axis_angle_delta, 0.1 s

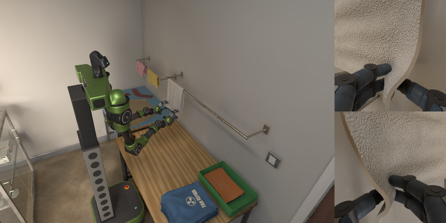R 690 45 353, 83 15 54, -54 0 84, 0, tips 0 -5 142, 12 6 144, -12 6 144. L 696 253 337, 82 -16 54, 55 0 -84, 0, tips 0 4 140, 12 -7 144, -12 -7 144. Base. Camera -169 -1261 1349, 42 73 -54, 87 -48 3

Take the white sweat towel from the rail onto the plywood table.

right position: -1.2 0.0 0.3; rotation: -0.03 1.00 0.00 1.7; thumb: 0.0 2.5 -1.7; index: 0.0 -2.0 -1.1; middle: 0.0 -2.1 -1.1
left position: -1.4 0.0 0.7; rotation: -0.03 1.00 0.00 1.7; thumb: 0.0 -2.1 -1.3; index: 0.0 2.0 -1.0; middle: 0.0 1.9 -1.0
base: 0.0 0.0 0.0
